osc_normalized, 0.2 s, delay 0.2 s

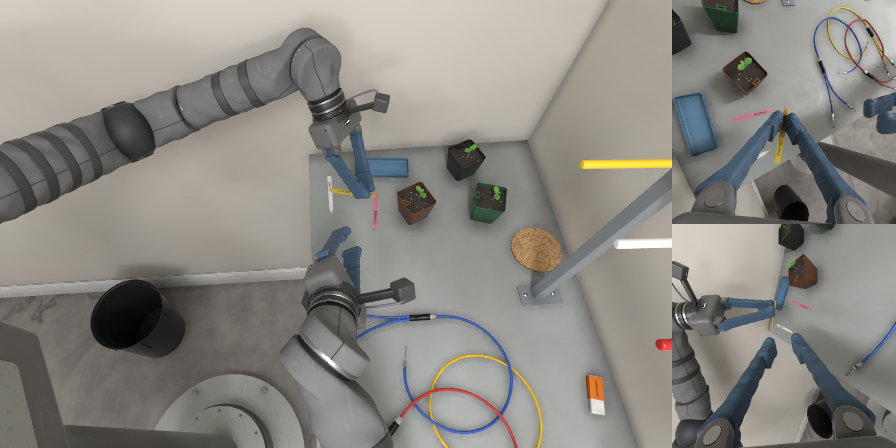R 538 53 172, 53 63 -57, 6 -70 -71, 24. L 643 150 128, 6 -55 -84, -85 -46 24, 5. Camera 387 -190 773, 23 42 -88, 84 -55 -4

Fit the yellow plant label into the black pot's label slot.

[0.079, 0.108, -0.081, 0.129, -0.074, -0.046, 0.61, 0.009, -0.050, 0.037, -0.061, 0.031, 0.090, 0.91]
